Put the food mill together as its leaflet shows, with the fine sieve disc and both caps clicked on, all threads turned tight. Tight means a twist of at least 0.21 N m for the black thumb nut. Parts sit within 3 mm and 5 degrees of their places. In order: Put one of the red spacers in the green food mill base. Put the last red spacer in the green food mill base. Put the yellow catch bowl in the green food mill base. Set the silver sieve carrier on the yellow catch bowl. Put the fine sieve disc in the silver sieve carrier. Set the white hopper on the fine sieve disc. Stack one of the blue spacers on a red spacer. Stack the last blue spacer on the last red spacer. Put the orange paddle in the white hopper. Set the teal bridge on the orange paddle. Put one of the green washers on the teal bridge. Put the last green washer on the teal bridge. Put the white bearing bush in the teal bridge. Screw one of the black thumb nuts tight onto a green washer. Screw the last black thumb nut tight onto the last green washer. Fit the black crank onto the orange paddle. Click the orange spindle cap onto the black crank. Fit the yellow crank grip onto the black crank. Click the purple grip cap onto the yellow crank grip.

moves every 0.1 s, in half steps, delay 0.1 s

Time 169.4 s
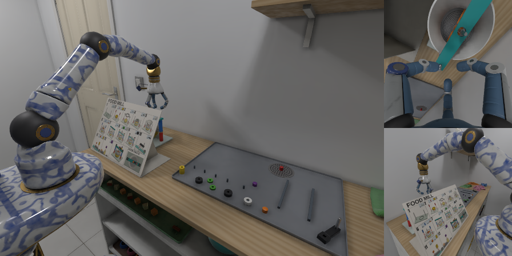C522 R454572499502600500556499583036t500473633i522513633m478513633e414493430

R586532417t500501499i499499500
R582534411498498499500t500502500m502499500
R577534407
R571532405500498500500t500506498i494497497m506497497
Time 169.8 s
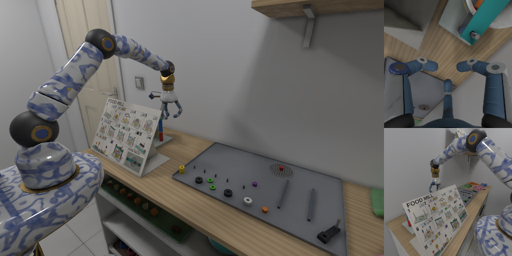C522 R473579481501600499555500584038t500471632i523513632m477513632e423491422

R566532400500496500500t500512495i486492492m514492492
R565532397500496500500t500501501i501501501m499501501
R563532398t500497502
R561532398500498500500
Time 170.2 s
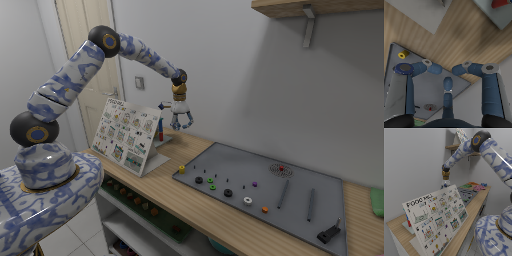C522 R488587459501600500553500585020t500480630i514508628m486508628e430490413

R559534397500496500500
R559534397
R561532398498498499500
R561532398498498499500
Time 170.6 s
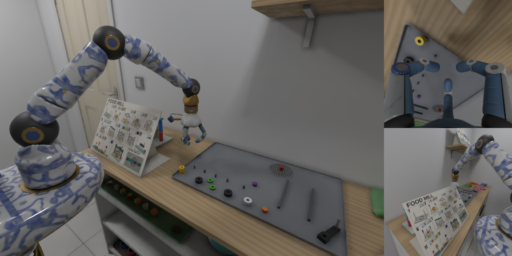C522 R501594436501600500551500586035t500474633i522513633m478513633e438492404

R561532398500498500500
R560532402500498500500
R548538417
R537542438500498500500
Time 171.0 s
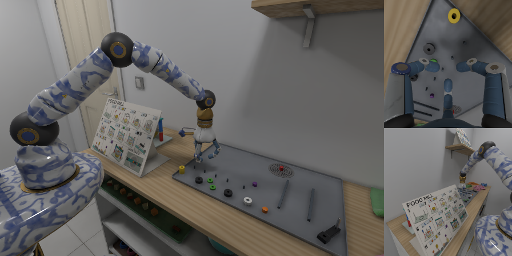C522 R514601414500600500549500587036t500474633i522513633m478513633e447497395

R519536466
R506528487
R501516498
R500508500
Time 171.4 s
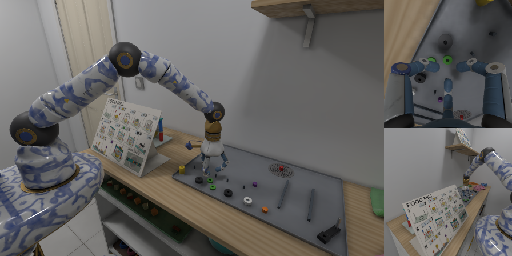C522 R520609405499600500548500587036t500474633i522513633m478513633e453503391

hold
hold
hold
R500508500
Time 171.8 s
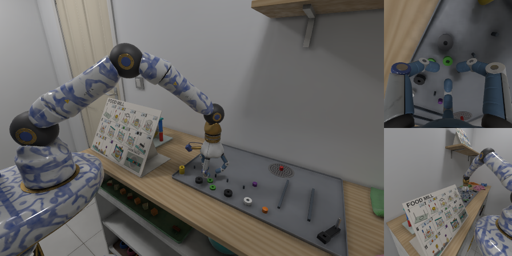C522 R520610405500600500549500587036t500474633i522513633m478513633e453503391

R500516500498500499500
R498524499
R498532499
R501534498501500498500
